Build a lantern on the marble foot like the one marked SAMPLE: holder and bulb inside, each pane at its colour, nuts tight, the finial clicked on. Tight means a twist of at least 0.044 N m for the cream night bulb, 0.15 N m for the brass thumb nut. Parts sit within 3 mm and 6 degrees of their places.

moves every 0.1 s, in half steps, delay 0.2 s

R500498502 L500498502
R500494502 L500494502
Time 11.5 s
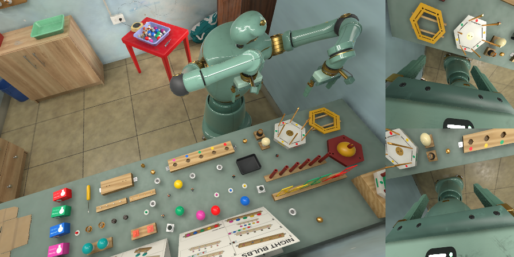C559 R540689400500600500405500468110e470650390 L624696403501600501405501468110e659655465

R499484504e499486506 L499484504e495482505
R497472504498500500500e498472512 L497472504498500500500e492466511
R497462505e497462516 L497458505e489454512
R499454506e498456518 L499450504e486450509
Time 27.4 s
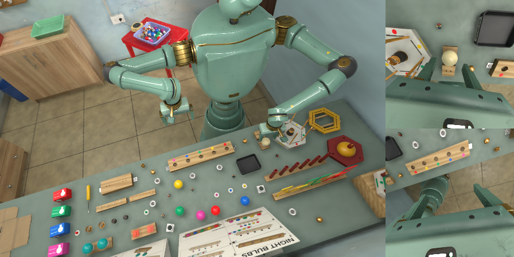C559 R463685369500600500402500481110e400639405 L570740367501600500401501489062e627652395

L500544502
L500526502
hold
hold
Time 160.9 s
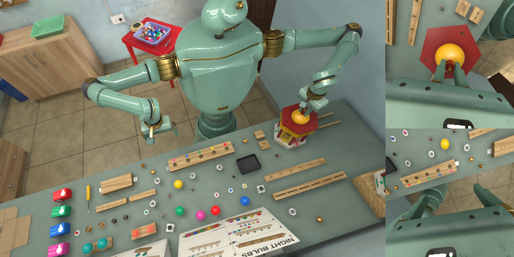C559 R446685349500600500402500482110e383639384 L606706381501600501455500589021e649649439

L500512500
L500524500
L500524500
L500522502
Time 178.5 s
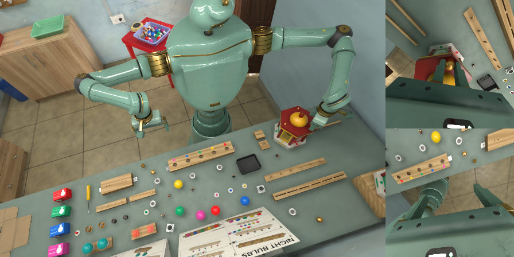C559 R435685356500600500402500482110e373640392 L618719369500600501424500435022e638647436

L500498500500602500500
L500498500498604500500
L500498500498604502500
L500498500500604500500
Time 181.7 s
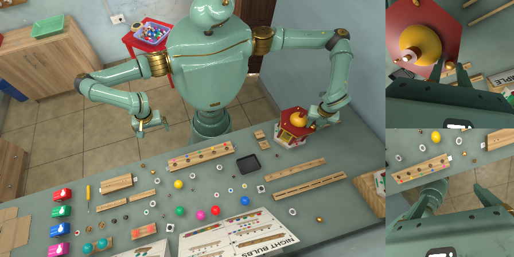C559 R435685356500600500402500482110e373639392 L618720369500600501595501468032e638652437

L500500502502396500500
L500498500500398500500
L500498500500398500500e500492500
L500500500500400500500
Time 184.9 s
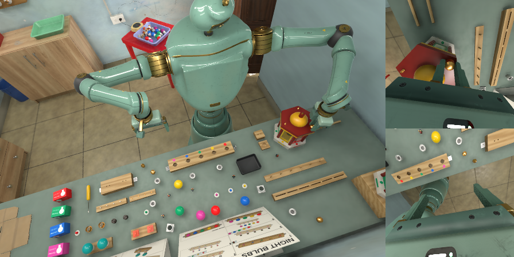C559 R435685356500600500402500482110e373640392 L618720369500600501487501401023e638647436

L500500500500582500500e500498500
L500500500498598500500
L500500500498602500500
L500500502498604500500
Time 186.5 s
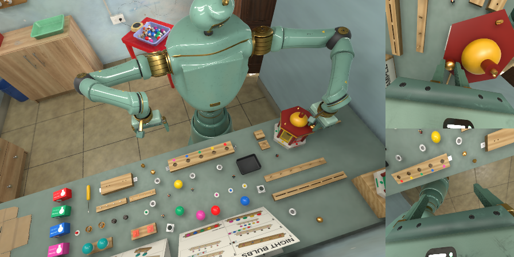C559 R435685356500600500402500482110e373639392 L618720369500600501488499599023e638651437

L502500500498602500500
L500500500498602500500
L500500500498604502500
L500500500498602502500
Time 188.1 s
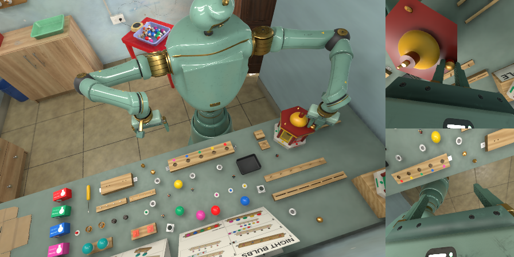C559 R435685356500600500402500482110e373639392 L618720369500600501585501448033e638652437

hold
L500500502500476500500
L500500500500434500500
L500498500500408500500
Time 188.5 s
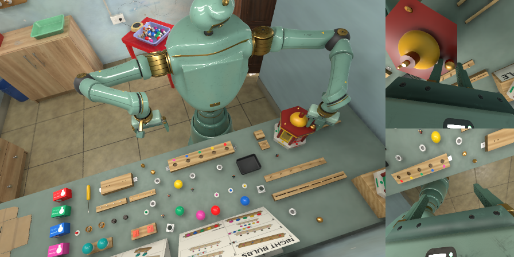C559 R435685356500600500402500482110e373639392 L618720369500600501589501454032e638652437

L500498500500400500500
L500500502502398500500
L500500502502398500500e500490498
L500500500500396500500
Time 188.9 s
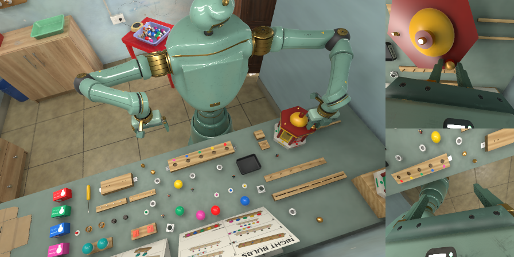C559 R435685356500600500402500482110e373639392 L618720369500600501596500526032e638652437

L500498500500398500500
L500498500500398500500
L500498500500396500500
L500500502502398500500
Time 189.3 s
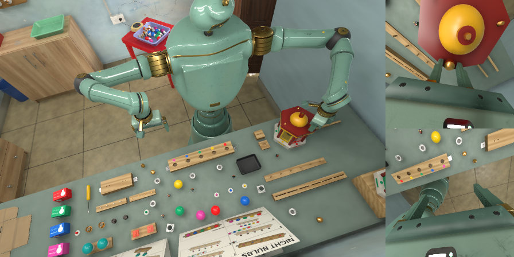C559 R435685356500600500402500482110e373640392 L618720369499600501557500582032e638651437

L500500502502398500500
L500500500502398500500e500490498
L500500500500398500500
L500498500500398500500
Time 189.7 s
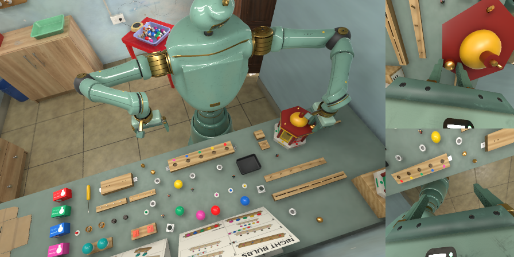C559 R435685356500600500402500482110e373640392 L618720369499600501472499596032e638650437

L500498502502398500500
L500498500502398500500
L498500500500398500500
L500500500500398500500
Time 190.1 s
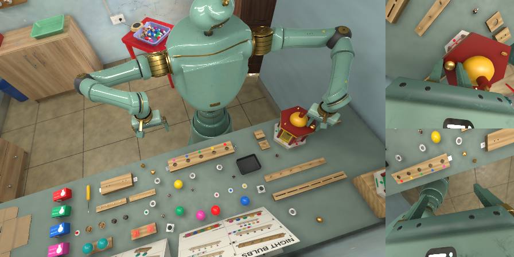C559 R435685356500600500402500482110e373640392 L618720369499600501412499548032e638649437

L500498502502398500500e499492496
L500498502502398500500
L500500500500398500500
L500500500500398500500
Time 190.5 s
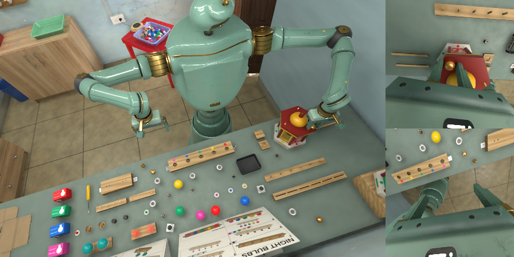C559 R435685356500600500402500482110e373639392 L618720369500600501402500481032e638649437

L500498500500398500500
L500498502500398500500e500490498
L500500502500400500500
L500500500500422500500
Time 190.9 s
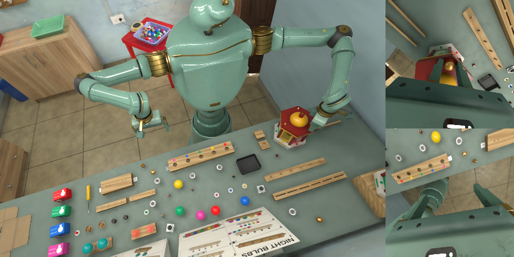C559 R435685356500600500402500482110e373639392 L618720369500600501453501412032e638647436

L500500500500462500500
hold
L500498502500500502500
hold
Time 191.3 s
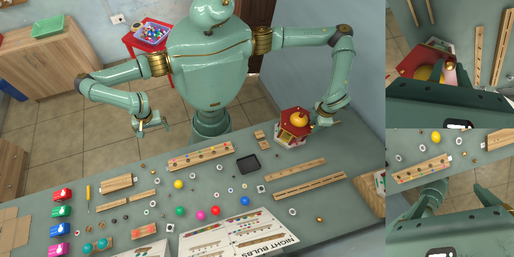C559 R435685356500600500402500482110e373639392 L618720369500600501487501401032e638647436

L500500500500500500500
L500500500500500500468
hold
hold
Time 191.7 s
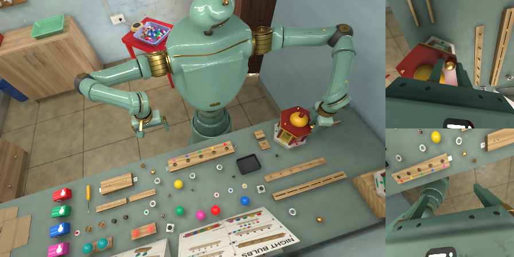C559 R435685356500600500402500482110e373639392 L618720369499600501487501401026e638647436

hold
L500498500500524500500
L500498500500566500500
L500498500498594500500
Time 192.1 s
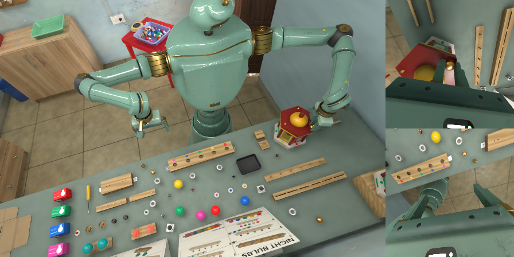C559 R435685356500600500402500482110e373639392 L618720369499600501484501401022e638647436

L500498502498602500500
L500498502498602500500
L500498502498602500500e500500500
L500498502498602500500
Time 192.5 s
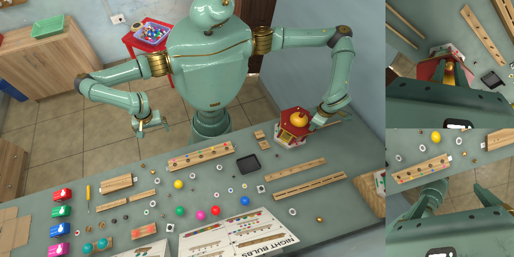C559 R435685356500600500402500482110e373639392 L618720369499600501418500443022e638648437

L500498502500602500500
L500498502500602500500
L500498502500602500500
L500498502498602500500
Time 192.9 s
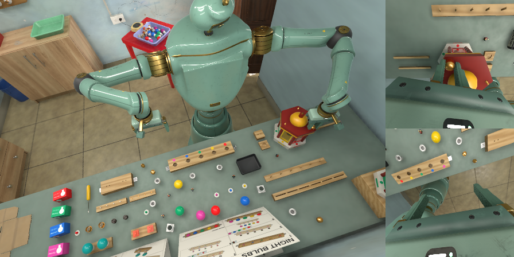C559 R435685356500600500402500482110e373639392 L618720369499600501402499517022e638649437

L500498502498604500500e500500500
L500498502498602500500
L500498502498602500500
L502498502498604500500
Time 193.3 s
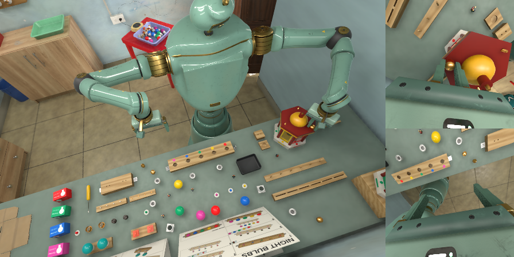C559 R435685356500600500402500482110e373639392 L618720369499600501443499582022e638650437

L502498500498602500500
L502498500498602500500
L502498500498604500500e500500500
L502498500498602500500
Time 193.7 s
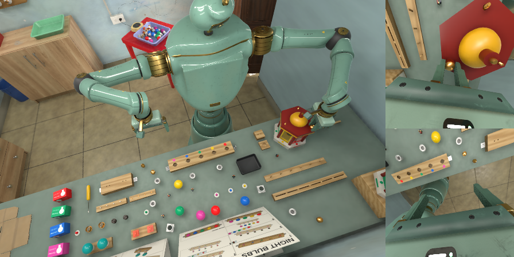C559 R435685356500600500402500482110e373639392 L618720369499600501518499598022e638651437

L500498500498602500500
L500498500498602500500
L500498500498604502500
L502498500498604502500
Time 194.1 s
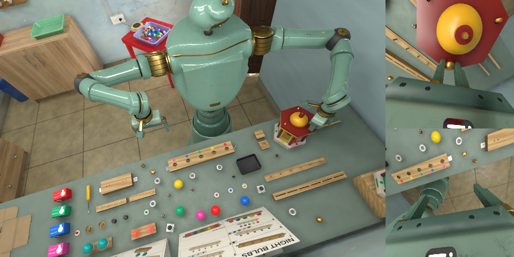C559 R435685356500600500402500482110e373639392 L618720369500600502576499565022e638651437

L502498500498604502500e501498504
L500498502498604500500
L500498502498604500500
L502498502500580500500
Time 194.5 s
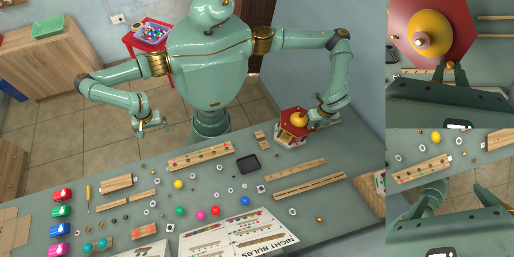C559 R435685356500600500402500482110e373639392 L618720369500600501600501492024e638652437

L502500502500540500500
L500500500
hold
hold
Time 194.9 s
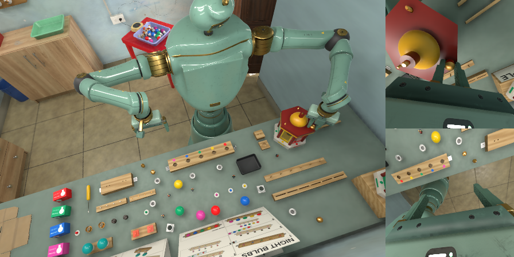C559 R435685356500600500402500482110e373639392 L618720369500600501586501448023e638653437

L500500500500502500511
hold
hold
hold
L500498502500476500500
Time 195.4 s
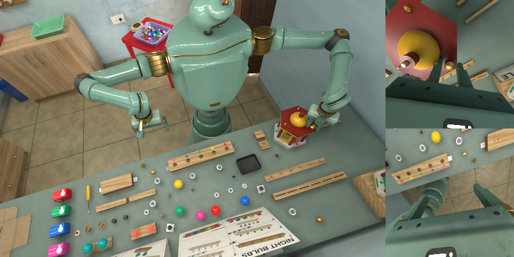C559 R435685356500600500402500482110e373639392 L618720369500600501585501448034e638653437

L500498502500432500500
L500498500500400500500
L500496500500392500500e500488498
L500496500502392500500
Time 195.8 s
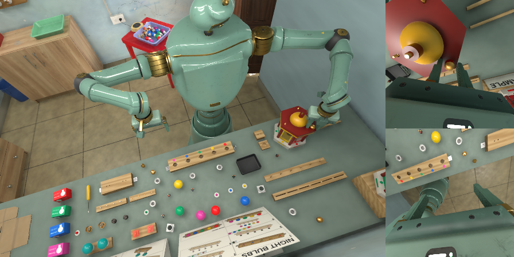C559 R435685356500600500402500482110e373639392 L618720369500600501599500490034e638653437

L500498500502394500500
L500498502500392500500
L500498502500392500500
L500498500500392500500
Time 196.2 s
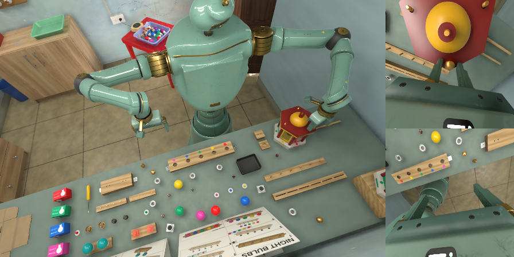C559 R435685356500600500402500482110e373640392 L618720369499600501581500558034e638651437

L500498500502394500500
L498498500502394500500
L500498500500394500500e499492496
L500496502500394500500
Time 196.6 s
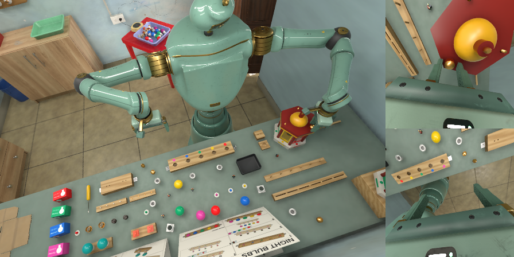C559 R435685356500600500402500482110e373640392 L618719369499600501502499600034e638651437

L500496502502394500500
L500500502502416500500
L500500500500460500500
L500498500500490500500
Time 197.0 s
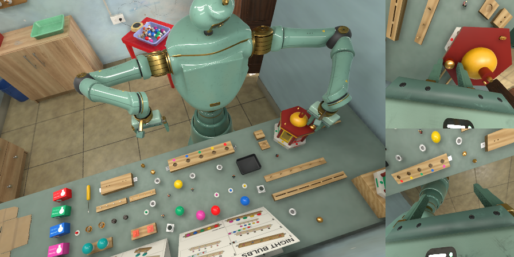C559 R435685356500600500402500482110e373639392 L618719369499600501438499578034e638650437

hold
hold
L500468500500502500510
L502440502500500500500
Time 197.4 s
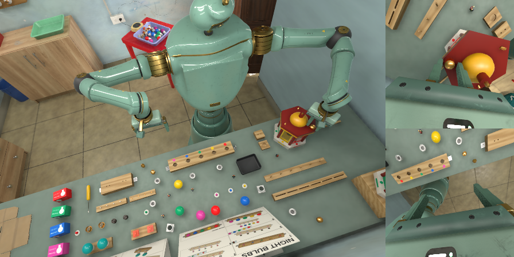C559 R435685356500600500402500482110e373639392 L618719369499600501430499571034e638650437

L515434505500490500500
L531446507500480500500
L543468507502472500500
L551486509502466500500
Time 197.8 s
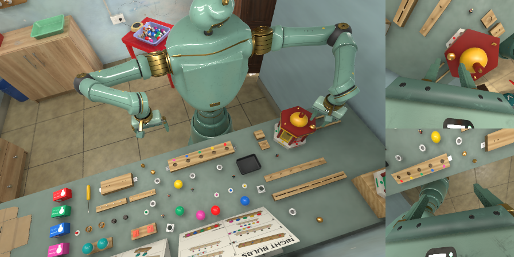C559 R435685356500600500402500482110e373639392 L621707369499600500427499568044e638648439

L553496509500464500500
L553498509500464498500
L553498511500464498500
L553498509500464500500
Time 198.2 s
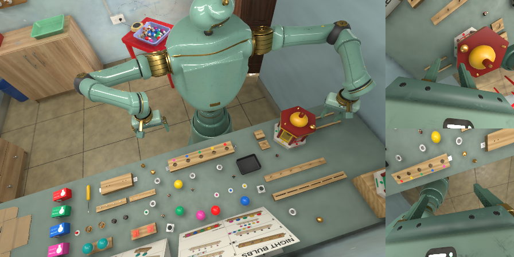C559 R435685356500600500402500482110e373639392 L633704372499600501410499544044e639648444

L553498509500466500500
L553498509500466498500
L553498509500464498500
L553498509500464498500
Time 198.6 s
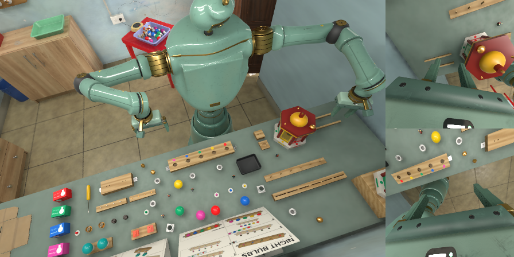C559 R435685356500600500402500482110e373639392 L645704374499600501402499518044e639648445

L551498511500466500500
L553496511500464500500
L553496509500464498500
Re502500500 L554498507500466498500e500490492
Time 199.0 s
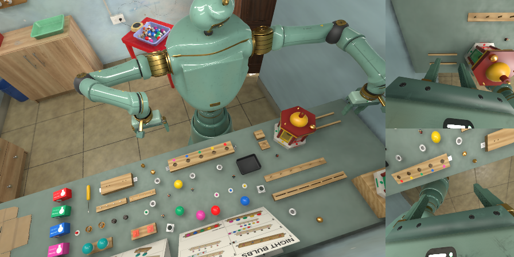C559 R435685356500600500402500482110e373639392 L655704376499600501400499494044e639649446

L551498509500466498500
L551496509500464498500
L553498509500464498500
L549498508498468500500
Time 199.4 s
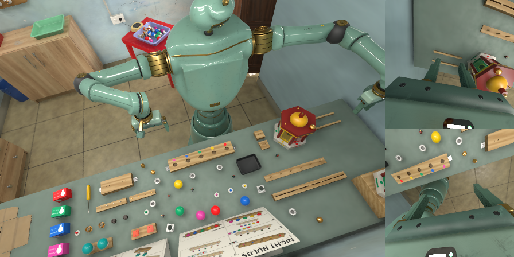C559 R435685356500600500402500482110e373639392 L669703378500600502407500464044e639647443

L529498506498480500500
hold
L500498500500500498500
hold
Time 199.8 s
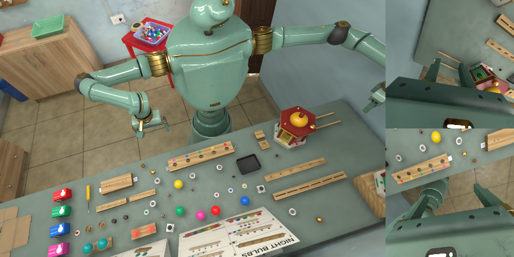C559 R435685356500600500402500482110e373639392 L676703379500600501414500449044e638647441

B500500499
B501501493
B504503481
B507505468
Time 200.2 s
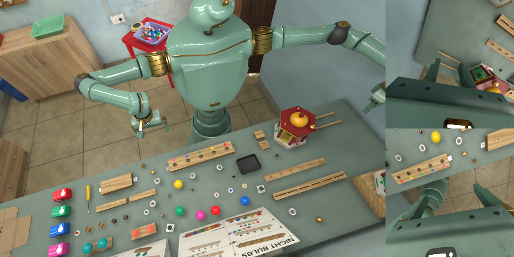C559 R435685357500600500401500483110e372639393 L675703378500600501413501450044e638647440

B509507456
B511509446
B514510436
B515510431
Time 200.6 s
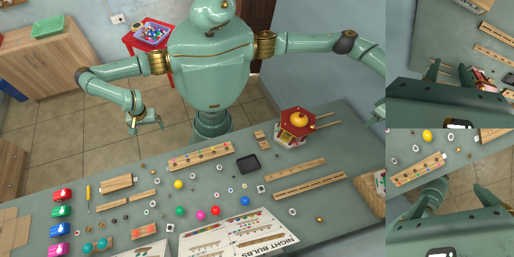C559 R428685361500600500400500493110e370639402 L669703356500600501408501460044e639647426

B516511428
B516512427
B516511427
B514510432
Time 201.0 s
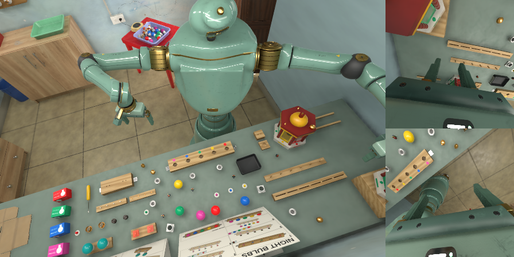C559 R414685374500600500402500518110e368639430 L647703311501600501401501483044e634647382

B513510439
B511508449
B509506459
B506505472
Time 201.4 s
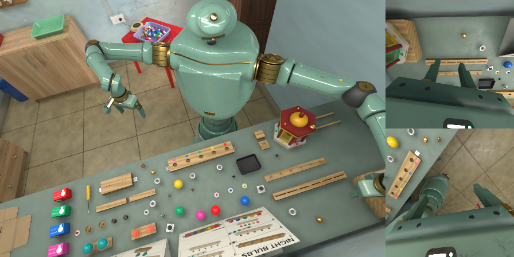C559 R406685385500600500406500534110e370639445 L625703283501600501400501500044e625647358

B503503486
hold
hold
hold
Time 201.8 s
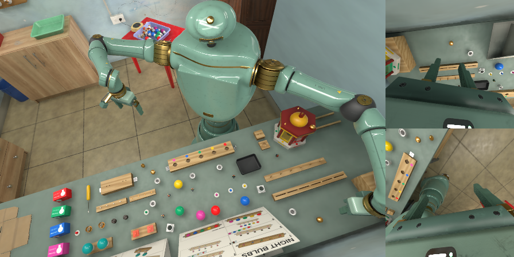C559 R403685390500600500409500541110e372639455 L615703273501600501400501507044e619647345

hold
hold
hold
L500538502
L500576502
